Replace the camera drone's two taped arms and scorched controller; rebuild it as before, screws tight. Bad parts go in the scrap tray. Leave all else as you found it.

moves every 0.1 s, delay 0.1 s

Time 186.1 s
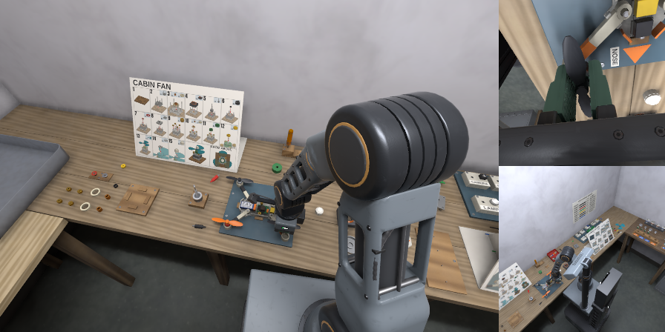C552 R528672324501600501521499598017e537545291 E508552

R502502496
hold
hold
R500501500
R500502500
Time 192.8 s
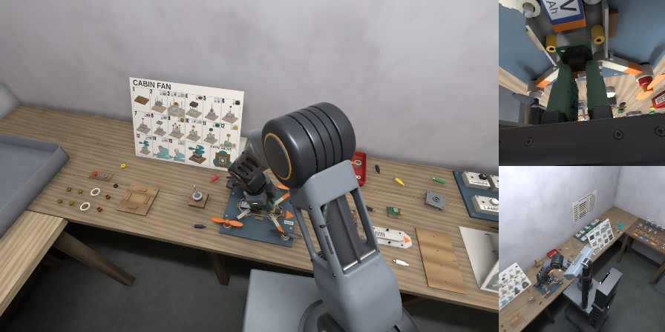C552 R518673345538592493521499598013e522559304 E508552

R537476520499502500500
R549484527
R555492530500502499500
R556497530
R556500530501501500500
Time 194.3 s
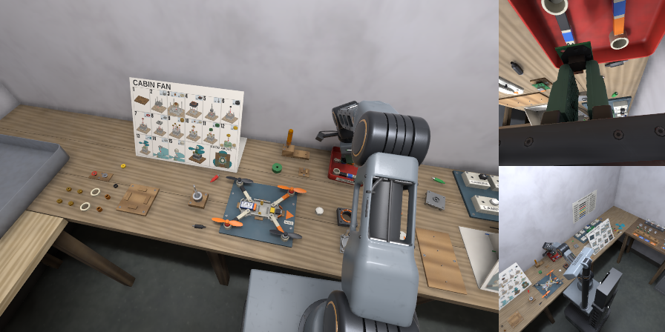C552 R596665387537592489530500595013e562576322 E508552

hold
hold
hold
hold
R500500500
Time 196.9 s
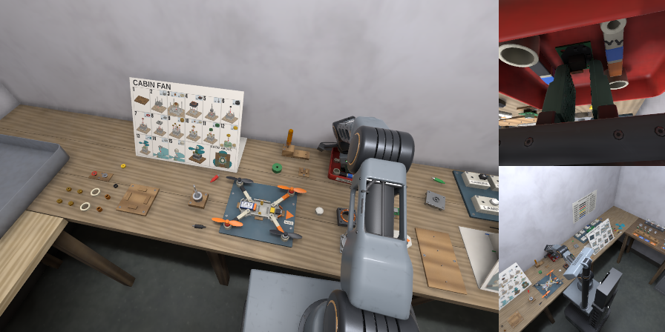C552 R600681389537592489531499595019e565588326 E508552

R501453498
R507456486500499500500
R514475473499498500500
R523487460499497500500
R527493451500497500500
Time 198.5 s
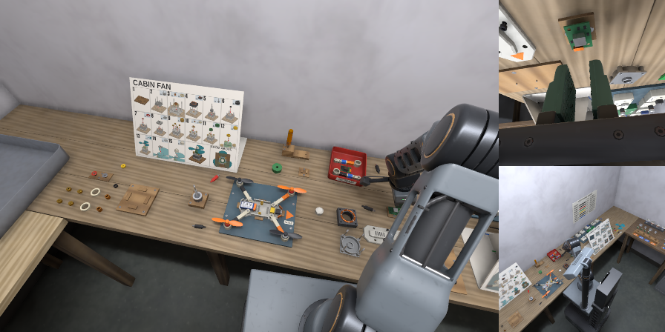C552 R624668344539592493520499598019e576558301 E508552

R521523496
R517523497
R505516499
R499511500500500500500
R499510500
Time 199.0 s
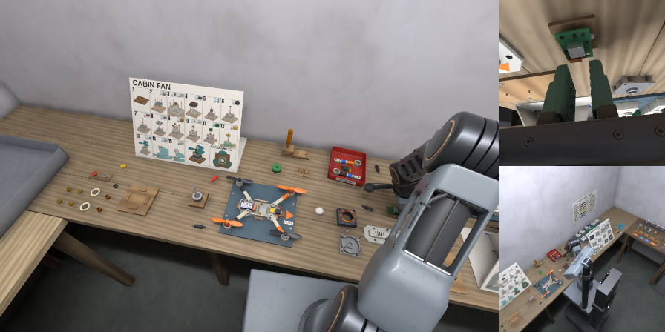C552 R630676343539592493520499598019e582564304 E508552

R500506500
hold
R500500500
hold
R500500500500500500481
hold
R500500501500501500500
hold
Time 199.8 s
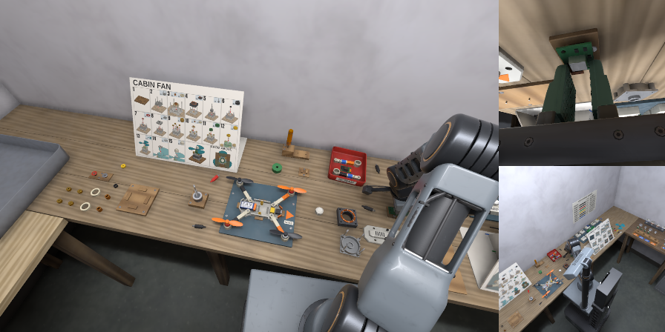C552 R630679343539592492521499598019e582566306 E508552

hold
hold
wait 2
R500496500
R500492500
R500489500
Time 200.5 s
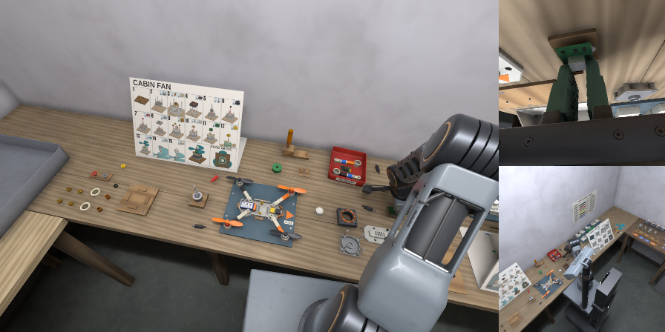C552 R630679343539592492521499598013e582565305 E508552

R498487500
R491478500
R480470500
R463471501
R448480501
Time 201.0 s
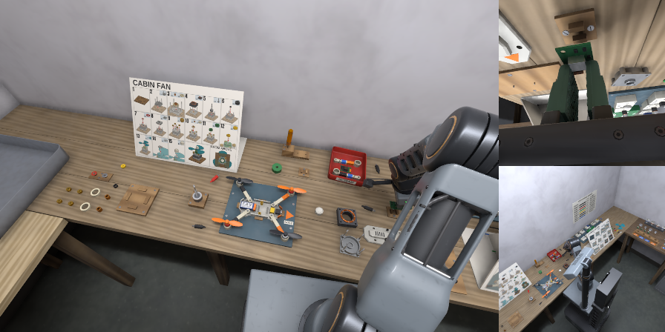C552 R625668343539592492521499598013e577558301 E508552

R441489501
R439495500
R439499500
R438500500
R437501501
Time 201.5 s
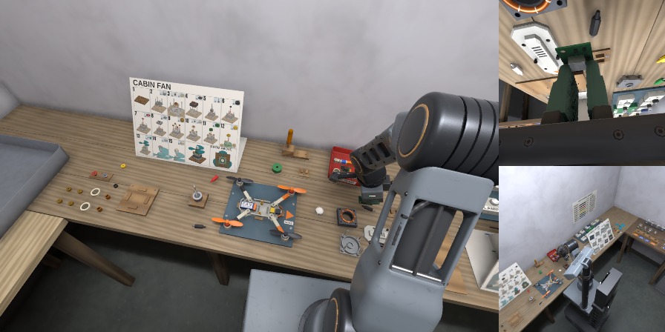C552 R595662344539592493521499598013e561550298 E508552

R438501501
R438501501
R438500501
R438501501
R438501501500500501500
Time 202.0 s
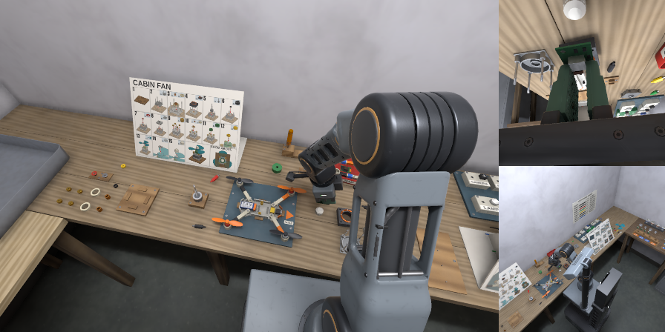C552 R561662344539592493521499598013e545549298 E508552

R438502501
R438504501
R442510501
R449514501
R464519501
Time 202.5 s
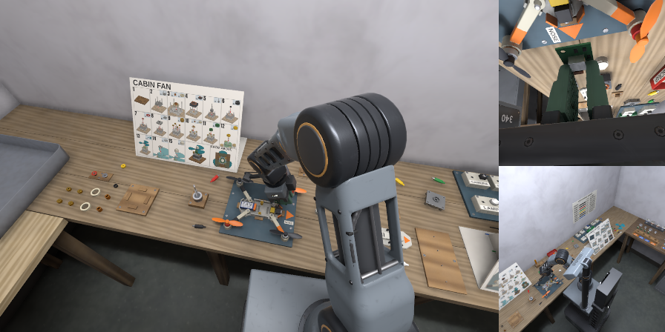C552 R529664345538592493521499598013e529552300 E508552

R479521501
R491514501
hold
hold
hold
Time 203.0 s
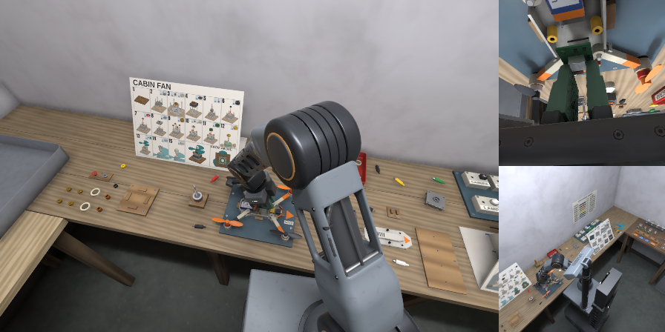C552 R518671345538592492521499598013e522558303 E508552

R500508500
R500515500
R500515500
R500509500
R500505499
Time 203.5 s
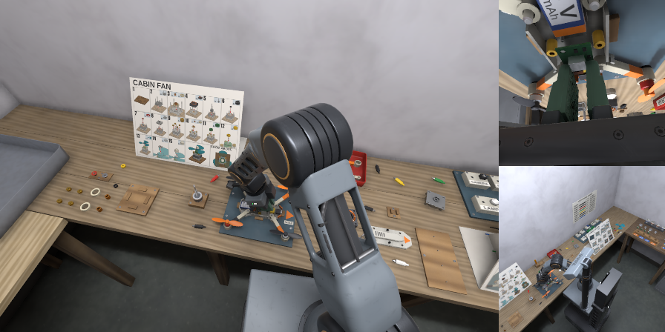C552 R518676345538592492521499598013e521561306 E508552

R500504500
R500504500
R500504500
hold
hold
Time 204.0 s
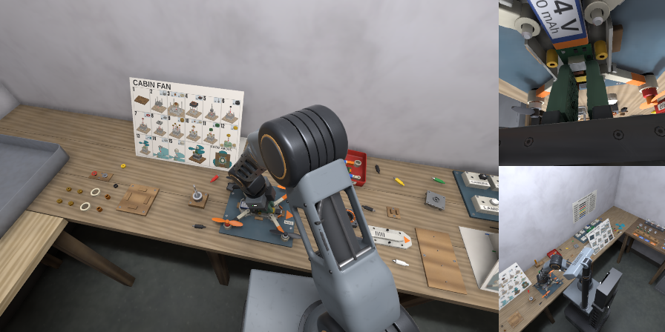C552 R518678345538592492521499598013e520562307 E508552

R501499500
hold
hold
hold
R500501500
R500503500
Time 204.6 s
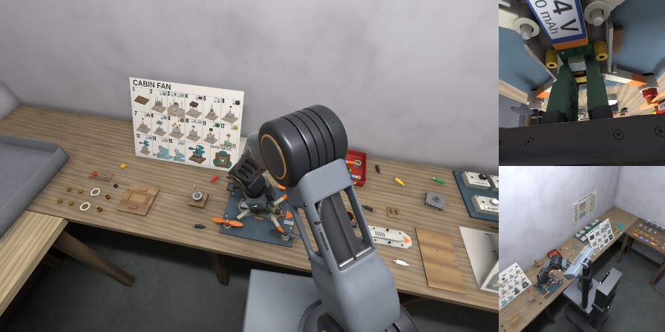C552 R518678345538592493521499598013e520562307 E508552

hold
hold
R500501500500500500510
R500501500500500500506
hold
hold
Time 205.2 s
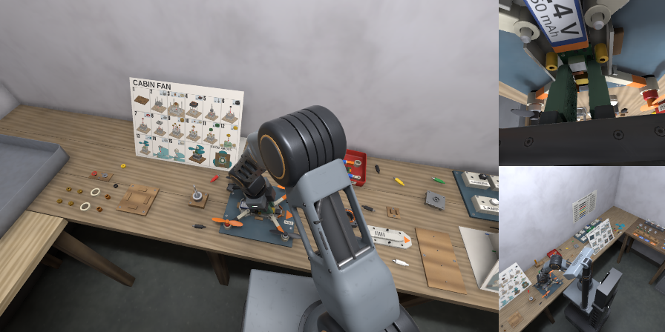C552 R518679345538592492521499598020e520563307 E508552

R500500500
hold
hold
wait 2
R500484500500500500540
R503469500501503501540
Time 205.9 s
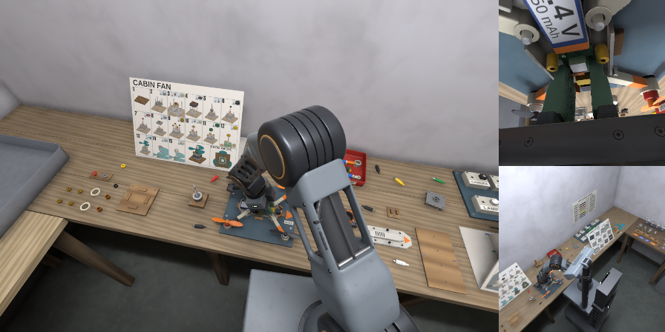C552 R518679345538592492521499598019e520563307 E508552

R513467495502521503540
R526473491502541505540
R541482488503551506540
R552489486504553505540
R557495485505553504539
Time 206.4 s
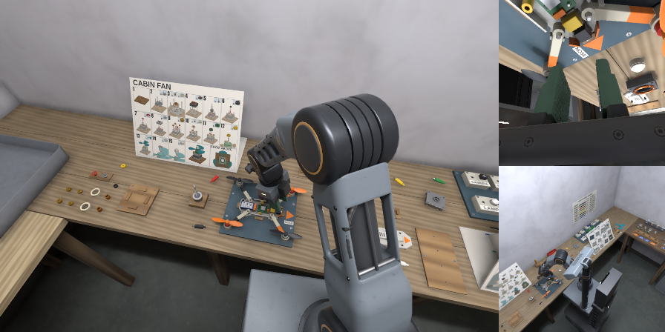C552 R528665341524595480566499575035e532552301 E508552

R557498486506552502500
R557500486506551501500
R558500487506552500500
R559500488506552499500
R560501488506551497500
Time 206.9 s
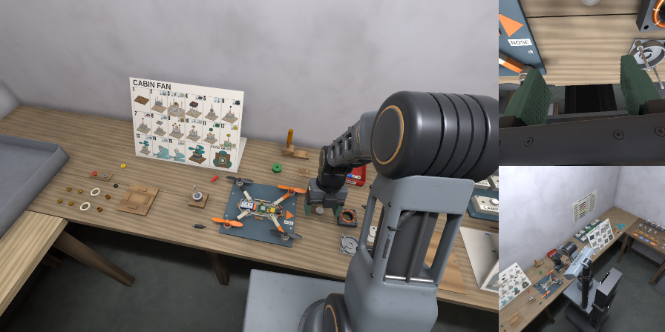C552 R559664334497598481599500486074e553547295 E508552

R560501488505551495500
R561502488505552494500
R559505488504552494500
R555508489503552493500
R544513492501552493500
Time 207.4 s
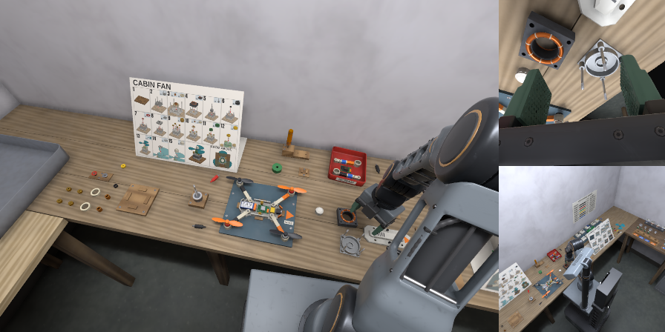C552 R592665327492600497544500410074e569546288 E508552

R530516495500548493500
R515512498500530495500
hold
hold
hold
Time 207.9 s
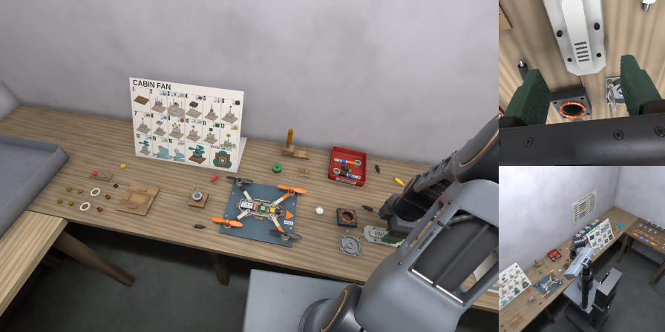C552 R606670324500600501479501402074e577549289 E508552

hold
hold
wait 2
R500500501
hold
hold
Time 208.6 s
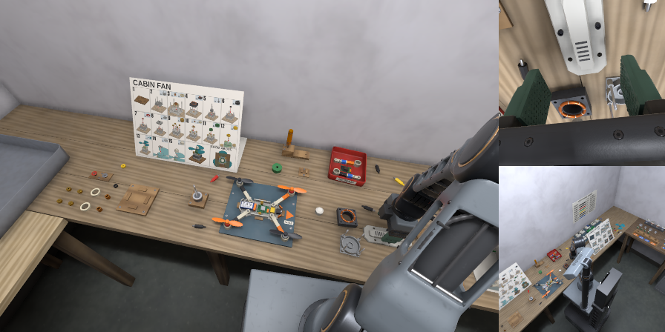C552 R606670324501600501480501402074e576549289 E508552

hold
R507510498
R514520496
R516523495
R513520496500501500500
R507517497
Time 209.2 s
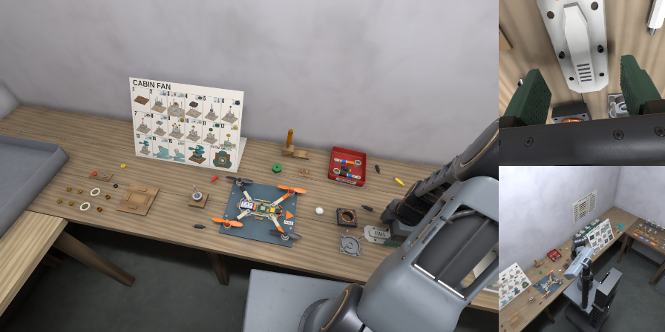C552 R610677323500600501480501402074e582554292 E508552

R502515500
R500512500
R500510500
R500506500
hold
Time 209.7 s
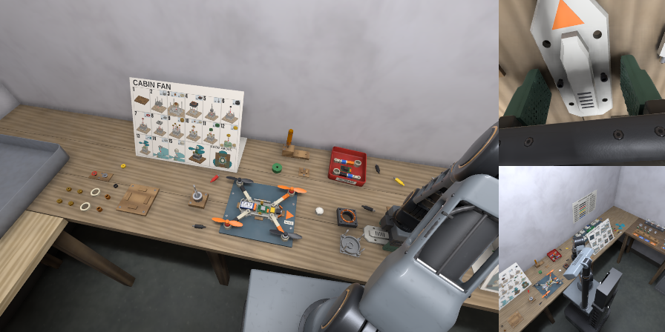C552 R612685323500600500479501402074e586559295 E508552

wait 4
R500500500500500500460
R501500500500500500460
R500500500500500500460
R500500499
R500500500500500500460
R500500500500500500460
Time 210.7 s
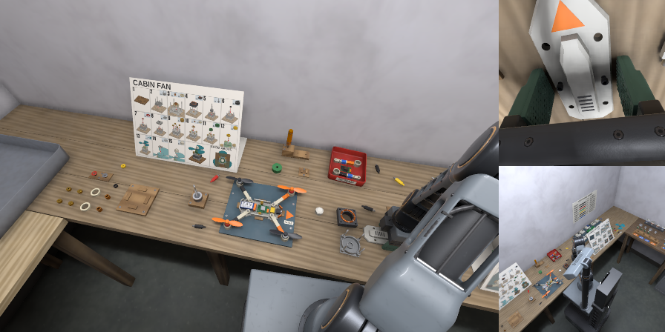C552 R612685323501600500479501402062e587559296 E508552

R500500500500500500490
R500500500500500500490
R500500500500500500490
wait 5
R500492500
R500485500
R500481500
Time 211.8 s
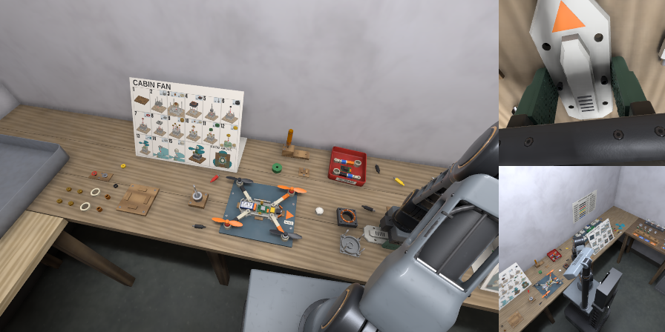C552 R612684322501600500479501402057e586559295 E508552

R500478500
R500469501
R498459501
R492450501
R484446502
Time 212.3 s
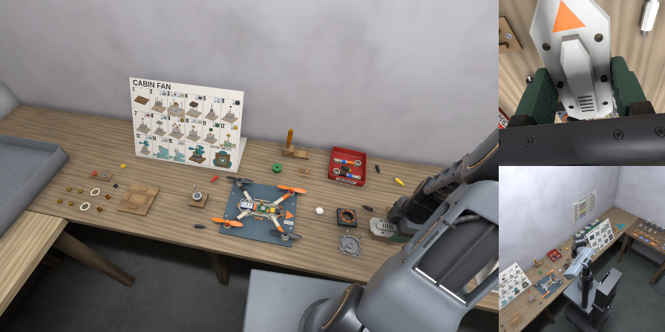C552 R612669323501600501479501402057e579549287 E508552

R471450505
R458460506
R448474508
R442485508
R440494508
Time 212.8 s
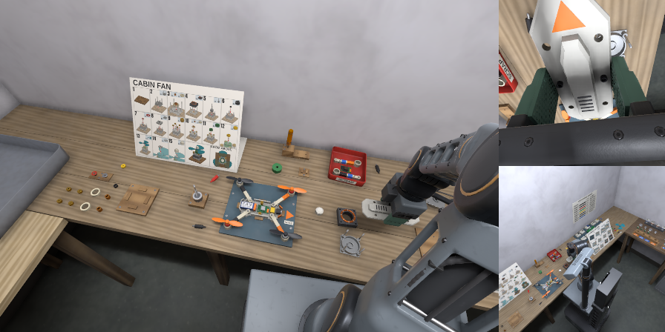C552 R594645325501600501479501402057e560538273 E508552

R439499508
R438501508
R438501508
R438500509
R438501509
